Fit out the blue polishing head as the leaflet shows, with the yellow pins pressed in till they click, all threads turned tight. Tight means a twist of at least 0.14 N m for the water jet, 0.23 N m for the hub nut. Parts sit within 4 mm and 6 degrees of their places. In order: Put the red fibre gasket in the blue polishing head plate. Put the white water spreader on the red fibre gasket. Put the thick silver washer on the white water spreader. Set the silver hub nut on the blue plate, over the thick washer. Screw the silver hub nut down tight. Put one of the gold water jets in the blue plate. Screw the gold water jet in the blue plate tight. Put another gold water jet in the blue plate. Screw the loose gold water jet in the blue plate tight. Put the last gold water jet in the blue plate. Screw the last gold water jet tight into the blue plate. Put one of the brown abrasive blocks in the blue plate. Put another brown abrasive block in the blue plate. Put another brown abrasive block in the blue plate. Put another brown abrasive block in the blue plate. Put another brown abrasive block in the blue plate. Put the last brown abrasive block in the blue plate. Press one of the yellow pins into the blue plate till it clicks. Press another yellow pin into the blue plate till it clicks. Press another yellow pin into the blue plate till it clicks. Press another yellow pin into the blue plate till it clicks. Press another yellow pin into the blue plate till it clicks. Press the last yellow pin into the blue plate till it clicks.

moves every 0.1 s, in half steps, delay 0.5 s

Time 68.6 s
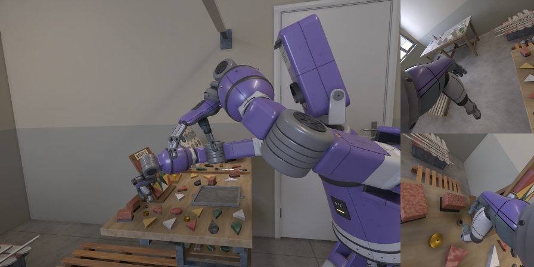C508 R433611506516598513434500575016t517525606i517569607m506543574r490540566e514556504 L494530408500600500595500531096t515512623i521394624m504394625r487393622e540517353

hold
hold
Rt501505500i501496500
hold
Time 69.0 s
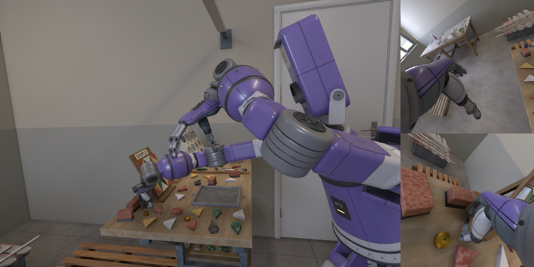C508 R433616506516598514434500575016t517525606i517569607m506543574r490540566e514558502 L494530408500600500595500531096t515512623i521394624m504394625r487393622e540517353

Ri500496500
Ri500496501
Rt500501500i500496501
Rt500501500i501495500
Rt500503500i501495500
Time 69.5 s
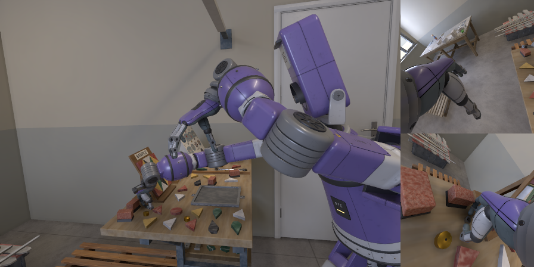C508 R433617506516598514434500575011t517529606i518566607m506543574r490540566e514558502 L494530408500600500595500531096t515512623i521394624m504394625r487393622e540517353

Rt500503500i500497500
R500502500t500501499i500499499m500500499
Rt500503498i500497498m500500497r500500497
Ri501496498
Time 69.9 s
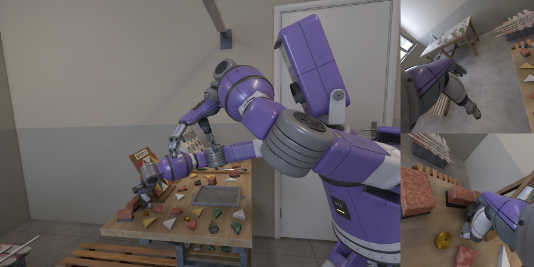C508 R433617506516598514434500575007t518531606i518562608m506543574r490540566e514558502 L494530408500600500595500531096t515512623i521394624m504394625r487393622e540517353

Rt501504498i501495498m500500497r500500497
Rm500500497r500500497
Rt500503499m500500497
Rm500500497r500500497
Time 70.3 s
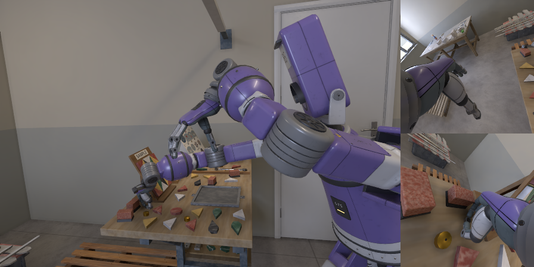C508 R433617506516598514434500575005t518532606i518561607m506543573r490540565e514558502 L494530408500600500595500531096t515512623i521394624m504394625r487393622e540517353

R500500500
R500496500m500500497r500501497
R500490500
R500482500m500500497r500501498
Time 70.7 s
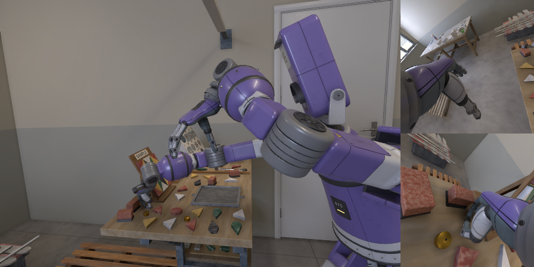C508 R433617506516598514434500575005t518532606i518561608m506543569r490540561e514558502 L494530408500600500595500531096t515512623i521394624m504394625r487393622e540517353

R500468500
R499450502
R506432499500496500500m500501499r500501499
R517418497500490500500
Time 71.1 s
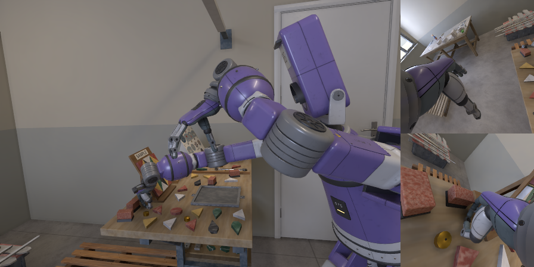C508 R433616506516598514434500575005t518532606i518561608m507544566r490541558e514558503 L494530408500600500595500531096t515512623i521394624m504394625r487393622e540517353

R537422492500476500500
R565442484500458500500
R588456479498446499500
R607458477498436499500
